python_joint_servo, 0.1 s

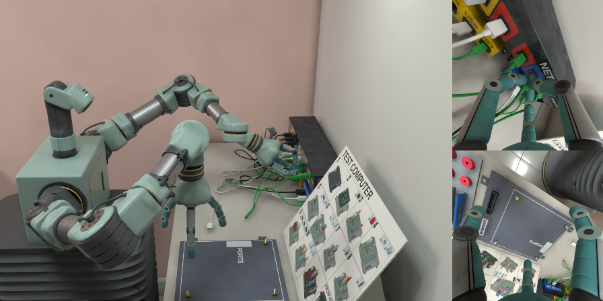R joints 123 53 -89 111 -113 138 101, 389 -271 164, 0 0 -100, 0 100 0, 142, tips 0 -82 147, 71 41 147, -71 41 147. L joints 119 30 -122 98 -144 61 72, 706 165 111, 84 -1 -55, 55 0 84, 5, tips 0 7 142, 12 -3 143, -12 -3 144. Torso joints 164. Base. Camera 446 -1233 805, 2 91 -41, 100 -2 0
right.servo_j([2.151, 0.928, -1.549, 1.941, -1.968, 2.405, 1.757])
right.gripper.move(0.142)
right.move_thumb(0.000, -0.082, 0.147)
right.move_index(0.071, 0.041, 0.147)
right.move_middle(-0.071, 0.041, 0.147)
left.servo_j([2.082, 0.525, -2.125, 1.707, -2.518, 1.067, 1.253])
left.gripper.move(0.005)
left.move_thumb(0.000, 0.007, 0.142)
left.move_index(0.012, -0.003, 0.143)
left.move_middle(-0.012, -0.003, 0.144)
torso.move(0.164)
base.move(0.000, 0.000, 0.000)

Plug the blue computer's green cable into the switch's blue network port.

left.servo_j([2.074, 0.520, -2.122, 1.684, -2.508, 1.055, 1.241])
left.gripper.move(0.008)
left.move_thumb(0.000, -0.005, 0.134)
left.move_index(-0.013, 0.008, 0.126)
left.move_middle(0.013, 0.008, 0.126)
